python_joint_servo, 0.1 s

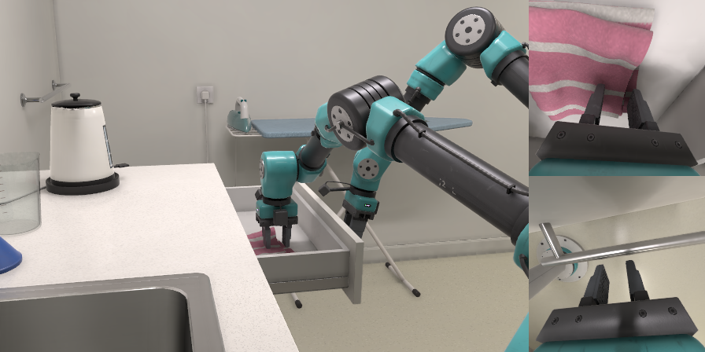R joints 4 45 110 -32 20 -26, 626 -279 793, 14 16 -98, 76 -64 0, 30. L joints -26 75 61 -22 56 1, 741 -97 792, 0 0 -100, -63 -78 0, 38. Camera -2 897 1289, 60 -76 -26, -79 -62 0
right.servo_j([0.075, 0.777, 1.920, -0.558, 0.341, -0.450])
right.gripper.move(0.030)
left.servo_j([-0.454, 1.302, 1.062, -0.386, 0.974, 0.023])
left.gripper.move(0.038)

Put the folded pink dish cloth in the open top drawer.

left.servo_j([-0.450, 1.311, 1.064, -0.391, 0.960, 0.027])
